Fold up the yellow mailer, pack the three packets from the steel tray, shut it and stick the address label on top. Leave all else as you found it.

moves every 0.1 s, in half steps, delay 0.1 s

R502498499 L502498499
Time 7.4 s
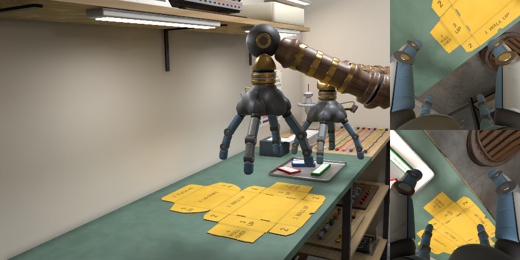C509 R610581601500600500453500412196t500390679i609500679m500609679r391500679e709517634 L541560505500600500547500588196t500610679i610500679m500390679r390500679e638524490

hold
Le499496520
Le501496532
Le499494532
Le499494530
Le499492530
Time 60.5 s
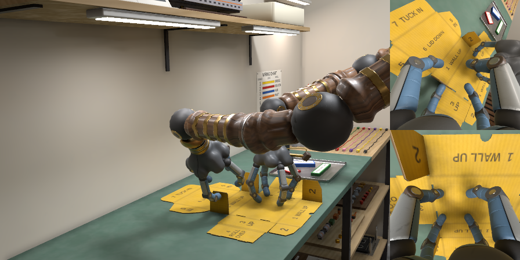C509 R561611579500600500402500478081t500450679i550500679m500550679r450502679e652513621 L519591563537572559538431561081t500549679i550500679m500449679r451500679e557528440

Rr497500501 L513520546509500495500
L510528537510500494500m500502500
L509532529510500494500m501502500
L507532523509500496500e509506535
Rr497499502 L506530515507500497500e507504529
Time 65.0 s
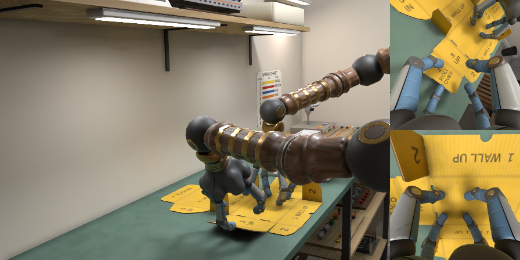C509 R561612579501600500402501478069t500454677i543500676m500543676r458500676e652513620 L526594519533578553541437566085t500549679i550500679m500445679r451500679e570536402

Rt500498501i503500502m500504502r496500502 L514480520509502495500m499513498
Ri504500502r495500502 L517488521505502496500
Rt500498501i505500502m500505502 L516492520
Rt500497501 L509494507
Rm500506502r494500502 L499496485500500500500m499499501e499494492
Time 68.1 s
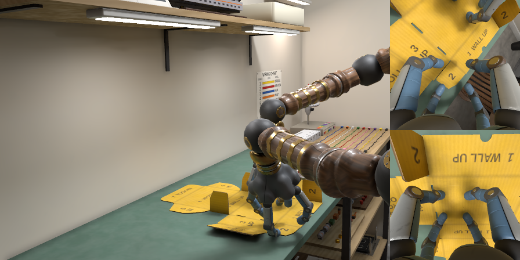C509 R561611579501600500402501478070t500454677i543500677m500543676r457500677e652513620 L556605523527587541546451574084t500549679i550500679m500446680r451500679e579544398

L503468503514500492500m500507499
L504466505517500489500m500509499
L508464510519500488500m500510498
L509466514519500488500m500512498
L511472513515502490500m501513497
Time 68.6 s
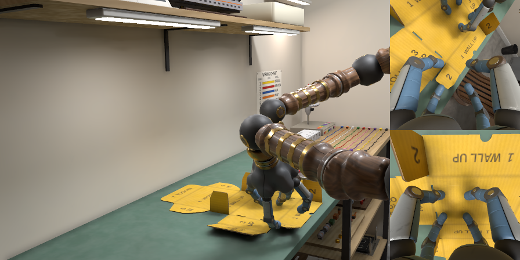C509 R561611579501600501402501478070t500454677i543500677m500543676r456500677e652513620 L556596523532579552542439567086t500549679i550500679m499444680r451500679e583546395

L500492496510502492500m501513497
L486516475507500495500m501509498e514504486
L482538470m500501500
L488548479m500495501
L495534491m500494502
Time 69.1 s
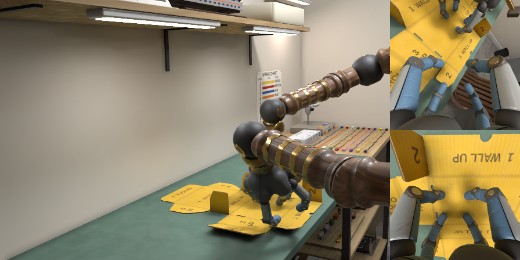C509 R561611579501600500402501478070t500454677i543500677m500544677r456500677e652513620 L554598520536575556540433563073t500549679i550500679m500457677r451500679e586547393

Lm500495501
L503500501
hold
hold
hold
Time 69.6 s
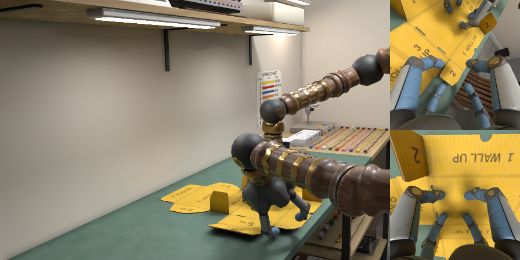C509 R561611579501600500402501478070t500454677i543500677m500544677r456500677e652513620 L554602519536574557540433563079t500549679i550500679m500451679r451500679e588549393

L510506515
L520508529
L522492530
L518470525
L517456528502500499500e482492509
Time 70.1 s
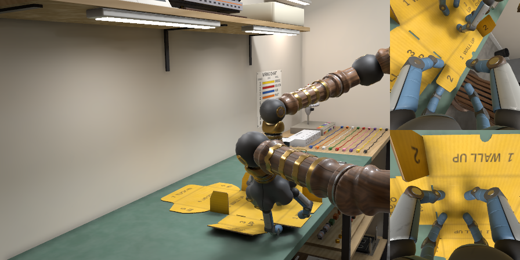C509 R561611579501600500402501478070t500454677i543500677m500544677r456500677e652513620 L557600524536574556540433563080t500549679i550500679m500450679r451500679e587550396

L521452533504500499500e481492512
L526458539504500499500e486498518
L530468544503500497500e490502523
L537484546505500496500e497510527
L540500543506500498500m499503500e509516522
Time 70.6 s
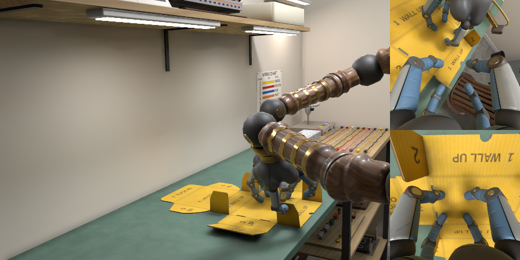C509 R561611579501600500402501478070t500454677i543500677m500544677r456500677e652513620 L563591534537572558538431561081t500549679i550500679m500449679r451500679e584549400

L540514536509500496500e520524520
L536524527510500494500
L529530521510500494500
L522532517509500495500
L516532513509500495500
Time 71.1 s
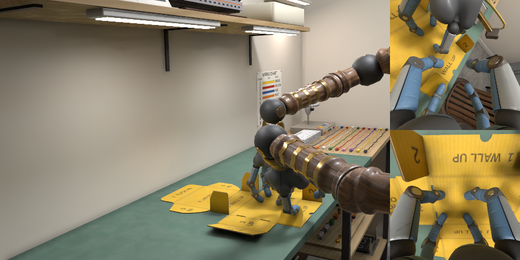C509 R561611579501600500402501478070t500454677i543500677m500544677r456500677e652513620 L573597542541565564535424555078t500549679i550500679m500452679r451500679e592556405

L510526509507500495500
L505518502m500499500
hold
L503502501m500498500
L500496500m500497500
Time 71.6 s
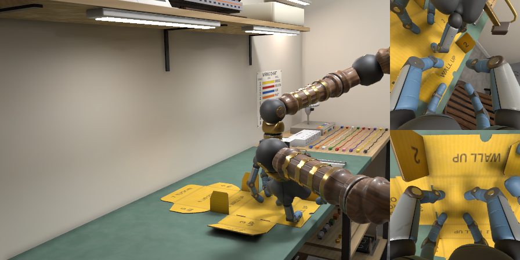C509 R561611579501600500402501478070t500454677i543500677m500544677r456500677e652513620 L574601543542562566533422552077t500549679i550500679m500453678r451500679e595559405

L487470488498500501500m500496501
L471444470495500504500e466470479
L455446451490500506500m500497501e458458469
L448466443488500507500m500499500e463460469
L467484463491500505500m500501500
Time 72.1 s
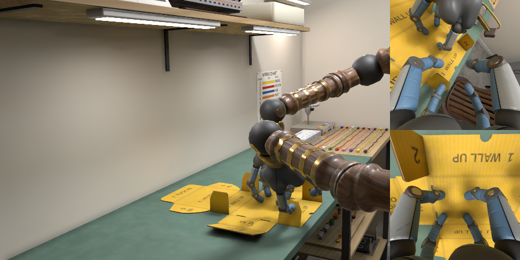C509 R561611579501600500402501478070t500454677i543500677m500544677r456500677e652513620 L565591534539568562536427558081t500549679i550500679m500449679r451500679e587551399

L489496489
hold
hold
hold
hold
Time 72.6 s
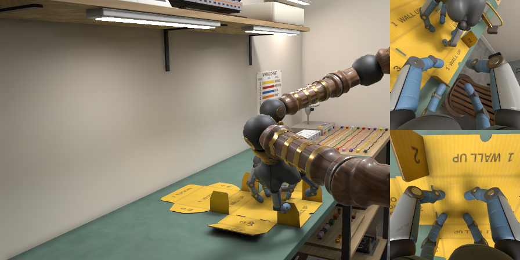C509 R561611579501600500402501478070t500454677i543500677m500544677r456500677e652513620 L564590532538570561537428559079t500549679i550500679m500450679r451500679e586550398

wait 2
L503500503
hold
L503500501
hold
R505512502t500503500i498500500m500498500r504500500 L508504482503500497500
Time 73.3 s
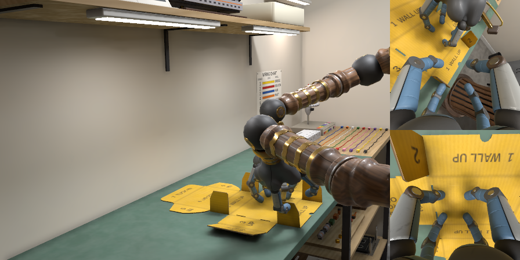C509 R561611579501600500402501478070t500454677i543500677m500544677r456500677e652513620 L564591532538570561537428559079t500549679i550500679m500450679r451500679e587550398

R506500504t500511497i487500496m500487496r514500496 L520508452510500494500
R504494500t500518494i476500491m500476491r525500490 L539520451516500492500
R498492488t500519493i474500489m500474490r526500489 L566540481517500489500
R494494483t500514495i481500492m500481493r519500492 L568540517514500491500
R494498483t500488507i516500510m500516510r484500510 L549520543e513518527
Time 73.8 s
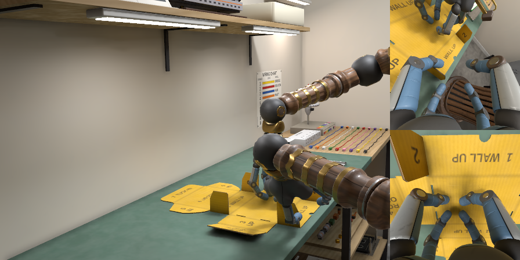C509 R560611578500600500402500478027t500474671i519500668m500520668r481500668e651513620 L574597525543559569531419550079t500549679i550500679m500450679r451500679e606560392

R493502488t500489508i517500512m500516511r482500512 L525506542499502498500
R496510495t500492506 L509502522
R502512499t500498501i503500502r497500502
R504498499t500508497i488500495m500488495r512500495 L504498499
Rt500515493i478500489m500478489r523500489
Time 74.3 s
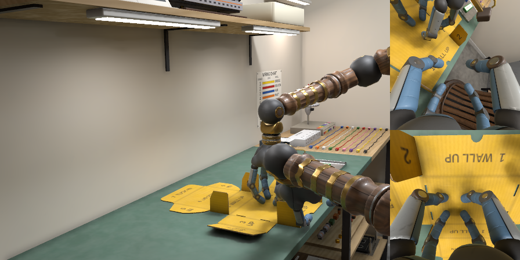C509 R559611576500600500402501478048t500465678i532500678m500532678r468500678e650514618 L578598532544558569531418549079t500549679i550500679m500450679r451500679e604560396

Rt500518492i474500487m500474487r526500487
Ri484500491m500484491r516500491
Rt500506498i494500497m500494497r506500497
Rt500485508i522501511m500522511r477501511
R503506501t500483509i523501511m500523511r476501511 L497498503
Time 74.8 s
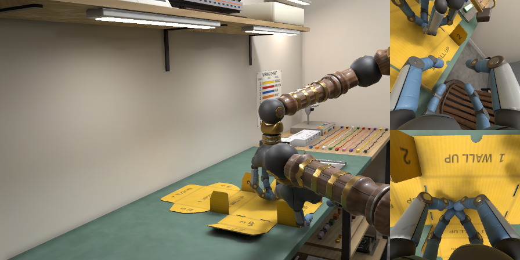C509 R559611576500600500402500478009t500483670i511499668m500512668r489499668e650514618 L579598532544558569531418549079t500549679i550500679m500450679r451500679e604560396

R503516501 L488496507
R504516500500498500500m500508503r492500503 L483486511500498500500
Rt500493503i507500503m500506503r494500503 L483474513499498498500
Rt500492503i507500503m500507503r494500503 L478468515495494493500
Rt500491504i508500504m500508504r493500504 L469466520491488486500
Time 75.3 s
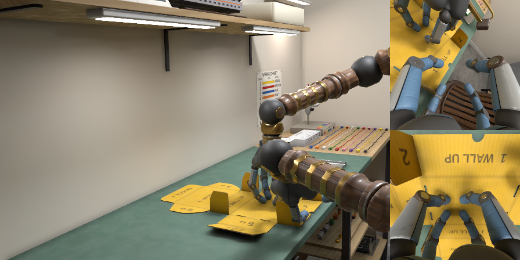C509 R559612576500600500403500478038t500472676i529500677m500529677r471500677e650514618 L575594534544558569529418550080t500549679i550500679m498450679r451500679e599559399

Rt500490505i509500504m500509504r492501504 L459466528488482481500m504501499
Rt500490505i510500504m500510504r491501504 L450468532487480477500
Rt500490505i510500504m501510504r491501504 L444474534487480477500m506502499e443474535
Rt500489504i510499504r491501503 L441480535488482479500m507502499e441470535
Rt500488504i510499504m502510503r490501503 L441490535488482481500m508502500e449474539
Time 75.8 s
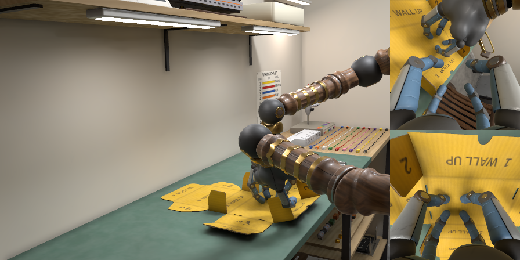C509 R558611576500600500403500478043t500470678i531501678m499532678r469500678e650514618 L562586542544557569502423563080t500549679i550500679m495450678r451500679e585553407

Rt500488504i510499504m502510503 L443500535489482483500e457478540
Ri511499504r491500503 L449506530493486488500m509500500e465482537
Rt500489504m502508503 L459510526498492494500m510498501
Rr492500503 L469514520500496500500m511496501
L476516516m510494501
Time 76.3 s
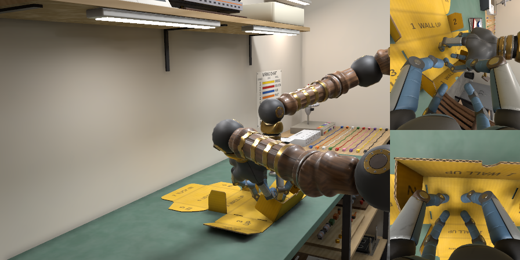C509 R558611576500600500403500478048t500467679i533500679m500535679r466500679e650514618 L548586550544558569484430569074t500549679i550500679m499456677r451500679e576547416

Ri510499503 L487512511503500501500m508492502
Rr493500503 Lm506489502
Rt500489503 L503506501m504488502
Rm501506503 Lm503487502
L507488497m502486502
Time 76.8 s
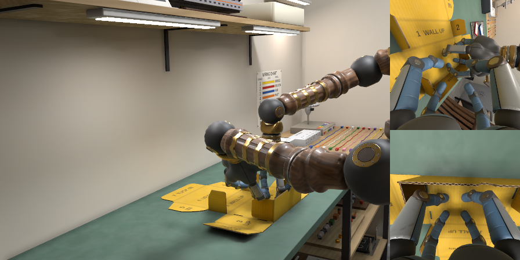C509 R558611576500600500402500478051t500465679i535500679m500535679r465500679e650514618 L545587551544558569484430569074t500549679i550500679m504456678r451500679e575547418

Rt500492503i508499503r494500503 L512462491m501486503
Rm501505503 L500454477507506508500m500490502
Ri507499503 L484462459513514518500e494486472
Rt500494503 L476470449515520522500m497502499
Ri506499503r494501502 L474472450515520522500m496507499
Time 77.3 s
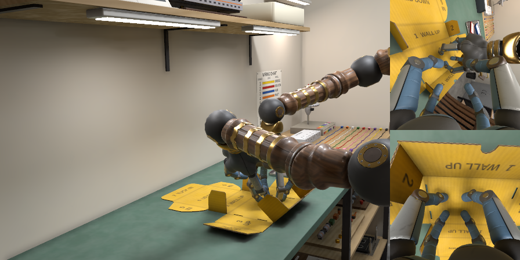C509 R558611576499600500403499478051t500464679i536500679m500535679r466500679e650514618 L543578545543558569495425566088t500549679i550500679m504442680r451500679e575544411

Rt500495503m501505502 L460484474512514521500m497507499
Ri505499503r495501502 L439500508509504518500m498505499
Rt500496502 L428510530508500516500
Rm501504501r496500501 L425512533508498516500e467478538
Rt500496501i504498502 L425512533508496516500m500501500e469476537
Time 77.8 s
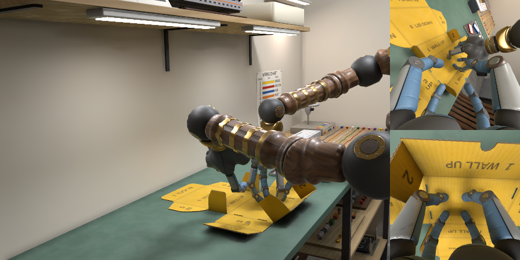C509 R558611576500600500403500478051t500465680i536500680m500535680r465500680e650514618 L530576542539558572513419557081t500549679i550500679m500449679r451500679e571542414

Rt500497501m501503501r497500501 L424510531509496518500
L432512547505494513500
Rt500498501i503498502 L443512569500490506500
Rr498500501 L449514584499486503500
Rt500499501i503498501m501502501 L450514588501486502500e473470585
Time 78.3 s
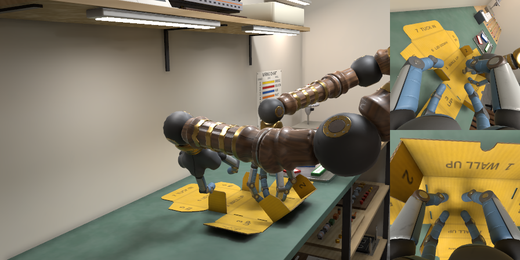C509 R558611576500600500403500478051t500464680i535500680m500535679r464500679e650514618 L510580555530557576520418553080t500549679i550500679m500450679r451500679e563535428

Ri502498501r499500501 L471522571501490502500
L496532546
Rt500499500 L514540535
Rt500500501i501498501m501501500r500499500 L518542531
R506522500t500500501 L521548528
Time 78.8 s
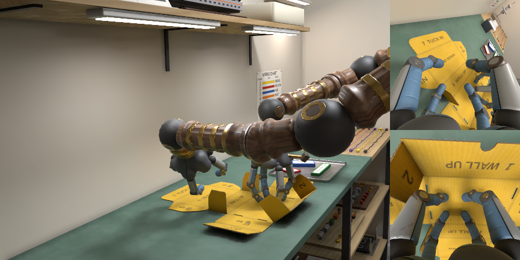C509 R558611576500600500403500478051t500465679i536500679m500535679r464500679e650514618 L504588572525557578517418554080t500549679i550500679m500450679r451500679e561533446

Rt500501500i500497501m501500500 L525554520
Rr501499500 L519542510
hold
Ri499497501m501499501
Rm501498500r502499500
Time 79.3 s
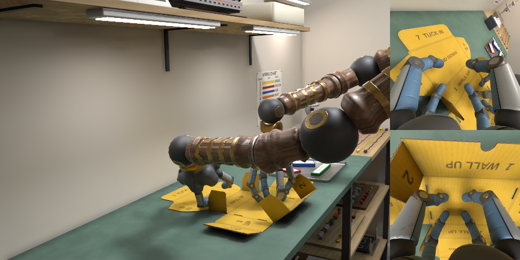C509 R558611576500600500403500478051t500465679i536501679m500536679r465500679e650514618 L508598576525557578517418554080t500549679i550500679m500450679r451500679e564536449

Ri499497500 L503500501
Rt500502499
Ri498496500r502499500
Ri498497500m501498500 L503498503
hold
Rt500501500
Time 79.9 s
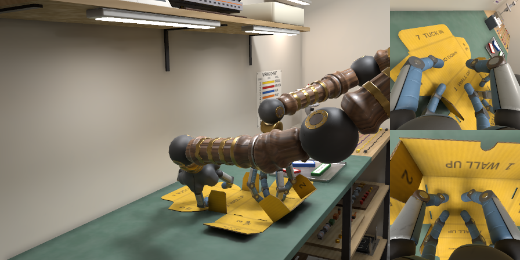C509 R558611576499600500403499478048t500466679i535499679m500534679r466499679e650514618 L508598576525557578517418555080t500549679i550500679m500450679r451500679e564536449

Rr502500500
Ri498499500
hold
Ri497499500r503501500 L509498501500504500500
L515494501500508500500
L518482495501508502500e492490497
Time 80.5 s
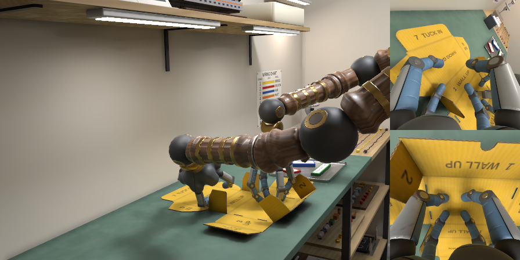C509 R558611576499600500403499478048t500467679i535499679m500534679r466499679e650514618 L509598576526557578519418554080t500549679i550500679m501450679r451500679e564536449

Rm501498500 L520472490501508504500
Rt500500501 L523472487502512506500
L525478488504516509500m496501500
Rt500499501i499500501r500501501 L525482488504518509500
Rr499500500 L527484486504520509500m493501500
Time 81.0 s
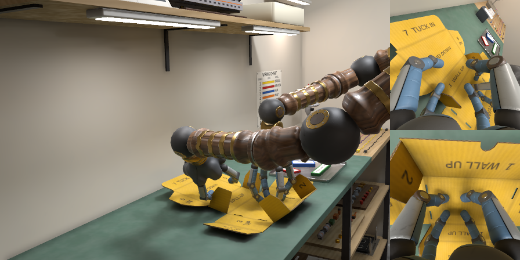C509 R558611576500600500403500478046t500467679i533499679m501533679r468500679e650514618 L515591573532557576532418548081t500549679i550500679m504449679r451500679e563536444

Rm500499500 L530484482504520509500
Ri499501500 L531486482504520509500m492502499
L533486481504522511500m491502499
Rt500498501i500501501m499500500r498500501 L535488478505522509500m490502499
L535490478505520509500m489502499
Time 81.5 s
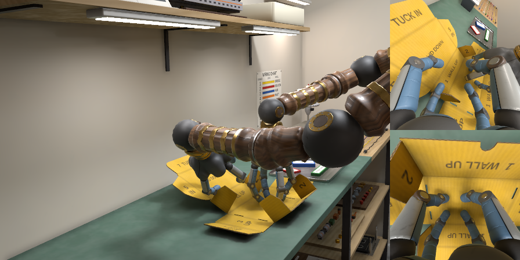C509 R558611576500600500403500477046t500467679i533499679m501533679r468500678e650514618 L522587568540557571551421535079t500549679i550500679m504451678r451500679e563537439

Ri500501500 L536494476505520509500m489501500e501500487
Rt500497501r497500501 L536496476505520509500m489500500e501500485
Ri501501500 L538498475505518509500
L542502471509516512500m491498501
Ri501502501 L545506468509514512500m492497501
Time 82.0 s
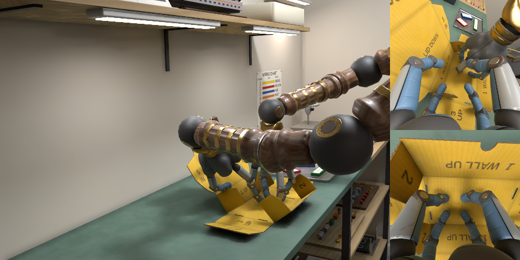C509 R558611576500600500403500477047t500467678i533499678m500533678r468500678e650514618 L531585561545558568565427519077t500549679i550500679m498453678r451500679e566540432

Rr496500501 L542508471507510508500
Rt500496502m499501501 L531510482503506503500m494496501
L519508493m496496501
Rr496499502 Lm497496501
Ri502502502 L503506501m498495501
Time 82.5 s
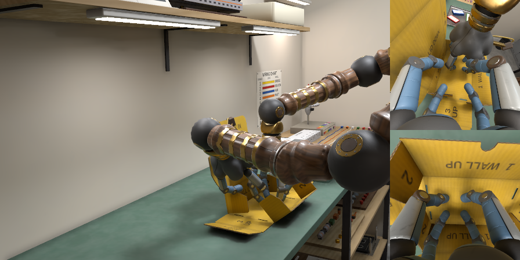C509 R558611576500600500403500477047t500467678i533499678m500533678r467500678e650514618 L538586556545558568570430513077t500549679i550500679m497452679r451500679e570544426

Lm498495501
Lm499494501
R506512500t500491502i507503502m499506501r492499502
R505488502500504500500t500484501i514503501m499513501r485499501 L503504501m499493501
R505460502500506500500t500476501i523502501m499521501r477499501e500480511
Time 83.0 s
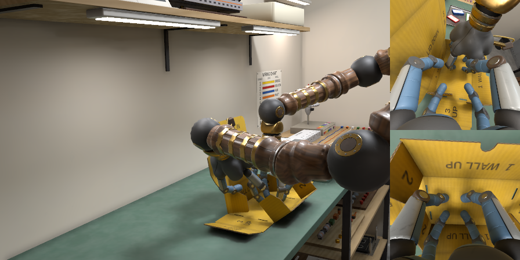C509 R559610576500600500402500478060t500459680i538502680m500538679r460500680e651514619 L537586556545558568570430513076t500549679i550500679m499453678r451500679e570544426

R503438501500506500500t500487500i515499500m500514500r486500500e496470512 Lm498491501
R504434500500504500500t500498499i506498499m501506499r496501499e496470512
R511440500500502500500t500504499i499498499m501499499r502501499 Lm497491501
R514446503 Lm497491502
R513448506m500499500r502500500
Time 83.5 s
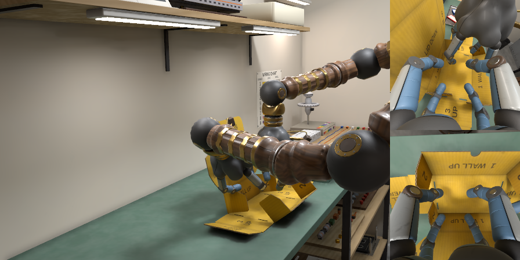C509 R560594576500600500402500481081t500449679i551500679m500550679r449500679e652506624 L538586556545558568570430513078t500549679i550500679m501451678r451500679e570544426

R518454513496504500500t500501500i499500500 Lm496491502
R527468531483514506500e554504535
R536484550472524511500e593526546
R542490559468528512500e608540542
R542490559466528513500e610546531
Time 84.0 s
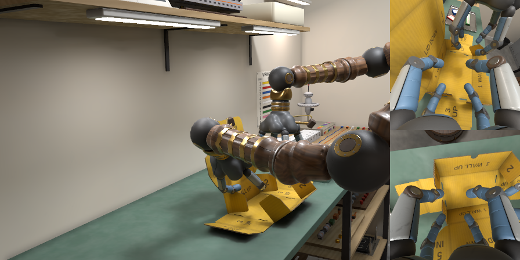C509 R568586585492598484400491498080t500450679i550500679m500550679r450500679e671509634 L537586556545558568570430513079t500549679i550500679m501451679r451500679e570544426

R539490558466528513500e609548521 Lm495490502
R539492556468526512500
R540492553468526512500
R533500547466526513500 L504508499502502499500
R517522532463524516500 L507510495501504504500
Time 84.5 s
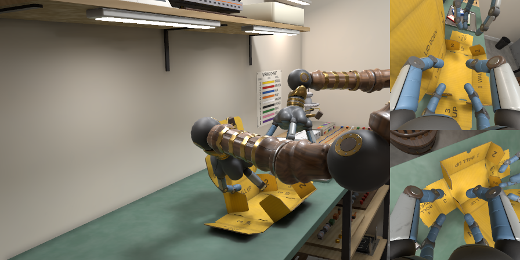C509 R577584600472587459405483527080t500450679i550500679m500550679r450500679e701524636 L538586556545558568571431512079t500549679i550500679m501451679r451500679e570544426

R501542519462522519500e551578455 L510512494500504506500
R492550514460520519500e538578447 L512514493503504507500
R492550514460520519500 L514514491503506507500m495491501e503502492
R494552511460522519500 L514514491501506508500m494490501
R495544508466520517500 L510512492501504508500
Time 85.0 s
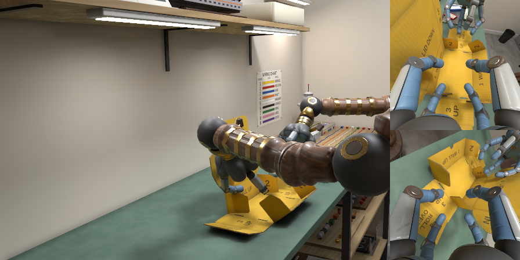C509 R575596604448559438417482553080t500450679i550500679m500550679r450500679e712545620 L540587555542562567578438508079t500549679i550500679m500451679r451500679e572545423

R499526503483510511500
R500506500 Lm495490502
hold
hold
Li495500501r505500501
hold
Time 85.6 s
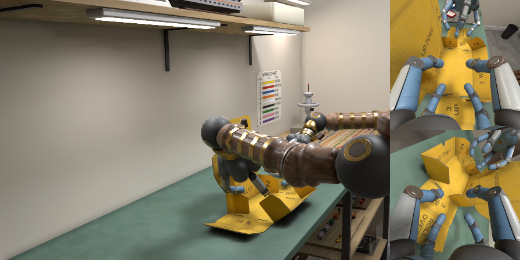C509 R574599605443551436420483558080t500450679i550500679m500550679r451500679e713550616 L541588554541562566580440507079t500549679i550500679m500451679r451500679e573545422

Li494500501r505500501
Li493500500r506500501
Li492500499r506500501
Li491500499r506500501
Li494500499r506500501
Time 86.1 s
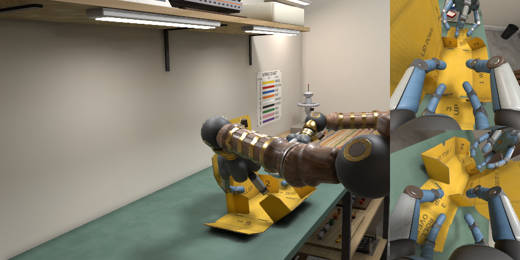C509 R574599605443552436420483558080t500450679i550500679m500550679r451500679e713550616 L541588554541562566580440507079t500549679i539500679m500451679r459500681e573545422

Lr506500501
Lr506500501
Lr506500500
Lr506500500
Lr506500500
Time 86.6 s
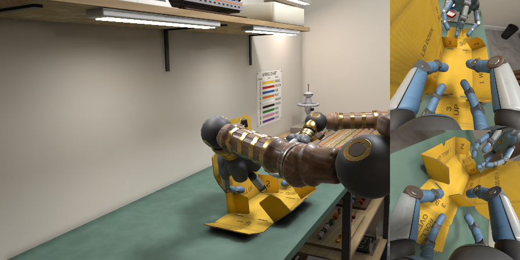C509 R574599605443552436420483558080t500450679i550500679m500550679r451500679e713550616 L541588554541562566580440507079t500549679i535500679m500451679r468500683e573545422

Rt500485500m500510500r505500501 Lr506500500
Rt500480502m500513502 Lr506500500
Rt500480501m500513502r505500501 Lr506500500
Rt500480500m500513501r506500501 Lr506500500
Rt500480499m500513501r506500501 Lr506500499
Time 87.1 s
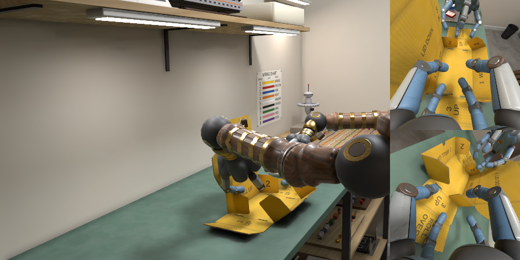C509 R574599605443552436420483558114t500429680i550500679m500563681r456500680e713550616 L541588554541562566580440507079t500549679i535500679m500451679r476500683e573545422

Rt500480497m500513500r506500501 Lr508500498
Rt500480496m500513500r506500501 Lr509500497
Rt500480495m500513499r507500500 Lr509500497
Rt500480494m500514499r508500499
Rt500482493m500514498r509500498
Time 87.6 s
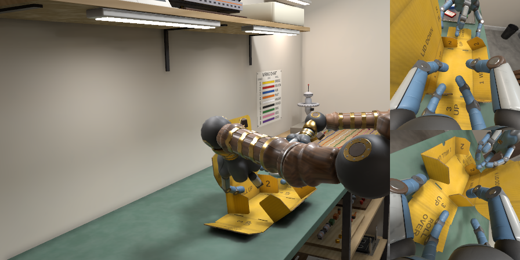C509 R574599605443552436420483558168t500396675i550500679m500583681r465500681e713550616 L541588554541562566580440507079t500549679i535500679m500451679r488500680e573545422

Rt500486495m500511499r509500498
Rt500490497m500508499
Rt500493498m500506499
Rt500493497m500506499
Rt500493497m500505500
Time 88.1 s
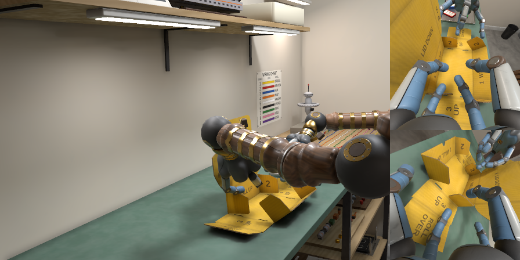C509 R574599605443552436420483558196t500377669i550500679m500597679r475500679e713550616 L541588554541562566580440507079t500549679i535500679m500451679r490500679e573545422

R502498499t500494498m500504500
Rt500495498m500504500
Rt500495498m500504500
Rt500494497m500504500
Rt500494497m500505499
